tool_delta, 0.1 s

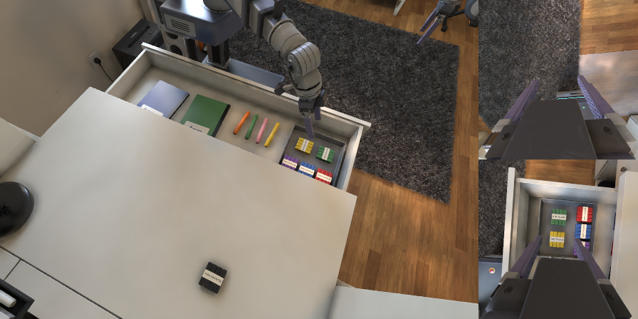R 249 620 420, 37 91 -17, -42 0 -91, 66. L 765 635 880, 0 100 0, -42 0 -91, 80. Camera 764, 2 90 43, 100 -2 0

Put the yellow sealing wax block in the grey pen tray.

R501500498500500500500 L500499497
